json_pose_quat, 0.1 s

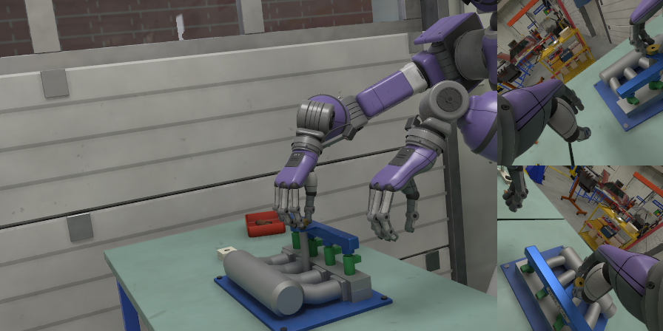R 630 -54 144, -1 1 -100, 93 37 0, 17, tips 15 32 124, 21 63 125, 4 64 125, -13 61 121. L 586 172 159, 0 0 -100, -100 7 0, 37, tips 15 -21 124, 21 -73 126, 4 -73 125, -13 -73 122. Camera 1187 887 437, -43 -89 -15, -89 45 -12
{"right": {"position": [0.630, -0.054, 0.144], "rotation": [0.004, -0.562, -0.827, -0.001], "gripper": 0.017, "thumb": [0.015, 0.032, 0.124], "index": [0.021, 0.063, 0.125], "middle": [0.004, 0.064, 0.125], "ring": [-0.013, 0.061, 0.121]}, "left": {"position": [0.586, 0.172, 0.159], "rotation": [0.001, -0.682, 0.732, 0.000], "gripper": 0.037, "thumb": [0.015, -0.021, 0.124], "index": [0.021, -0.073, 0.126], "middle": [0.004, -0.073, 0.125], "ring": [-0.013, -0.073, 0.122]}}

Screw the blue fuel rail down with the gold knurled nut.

{"right": {"position": [0.632, -0.053, 0.144], "rotation": [0.004, -0.617, -0.787, -0.001], "gripper": 0.002, "thumb": [0.018, 0.061, 0.111], "index": [0.020, 0.048, 0.119], "middle": [0.005, 0.055, 0.121], "ring": [-0.013, 0.061, 0.122]}, "left": {"middle": [0.004, -0.072, 0.125], "ring": [-0.013, -0.072, 0.122]}}
